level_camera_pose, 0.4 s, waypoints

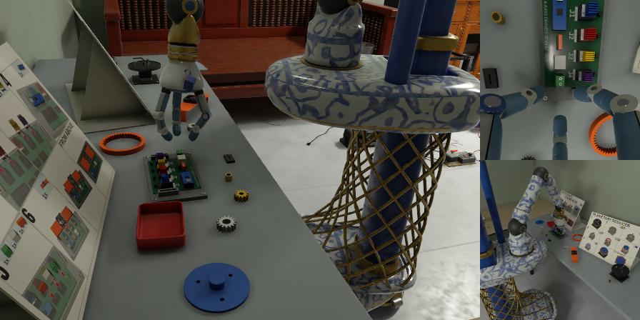R -118 361 806, -6 98 -19, -97 -1 23, 40, tips 0 -29 146, 24 14 146, -24 14 146. Base. Camera 427, 1 46 89, 100 -3 0
R471590452494598481403499523040t500500500i500500500m500500500 B500500500

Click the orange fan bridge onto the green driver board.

R470586480470594486406468488064t500489500i510506500m489506500
